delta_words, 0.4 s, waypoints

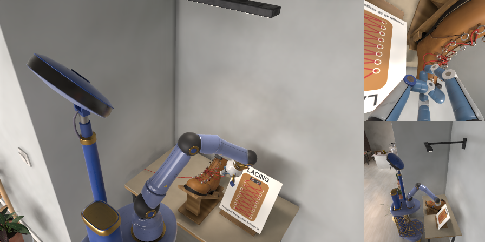R 255 1116 1115, -27 85 45, -67 -50 55, 12, tips 0 27 98, 8 4 147, -6 1 145. Base. Camera 2174, 1 57 82, 100 -2 0

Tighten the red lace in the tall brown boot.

R close 12t500500502i494497497m503501499
